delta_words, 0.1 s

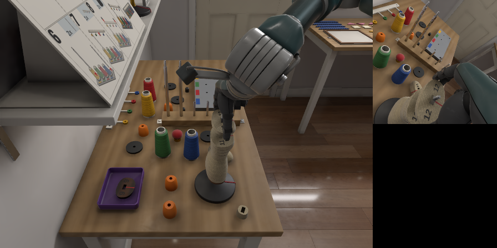R 82 340 426, 0 100 2, -3 -2 100, 83, tips 15 -1 124, 24 98 126, 6 96 126, -10 42 58, -21 41 53. Base. Camera 591, 0 63 77, 100 1 0

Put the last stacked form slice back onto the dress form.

R right 1 down 18 close 15t500505501i499499500m500497500r500500500l500500501 B500500500
